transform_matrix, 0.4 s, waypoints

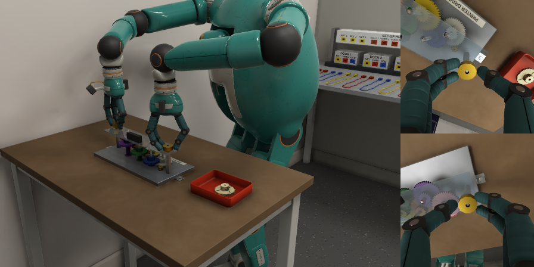R 505 26 98, -1 0 -100, 18 -98 0, 26, tips 0 -23 146, 12 19 146, -12 20 147. L 419 268 99, -1 1 -100, -81 59 1, 26, tips 0 23 146, 12 -19 147, -12 -20 147. Base. Camera 741 1223 506, -38 -86 -35, -92 40 0
right matrix: 0.983 0.183 -0.011 0.505 0.183 -0.983 -0.002 0.026 -0.011 0.000 -1.000 0.098; gripper: 0.026; thumb: 0.000 -0.023 0.146; index: 0.012 0.019 0.146; middle: -0.012 0.020 0.147
left matrix: -0.589 -0.808 -0.009 0.419 -0.808 0.589 0.006 0.268 0.000 0.011 -1.000 0.099; gripper: 0.026; thumb: 0.000 0.023 0.146; index: 0.012 -0.019 0.147; middle: -0.012 -0.020 0.147
base: 0.000 0.000 0.000

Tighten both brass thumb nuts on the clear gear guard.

right gripper: 0.040; thumb: 0.000 -0.030 0.146; index: 0.012 0.028 0.146; middle: -0.012 0.027 0.147
left matrix: -0.589 -0.808 -0.008 0.419 -0.808 0.589 0.006 0.268 0.000 0.010 -1.000 0.099; gripper: 0.041; thumb: 0.000 0.029 0.146; index: 0.012 -0.029 0.147; middle: -0.012 -0.028 0.147
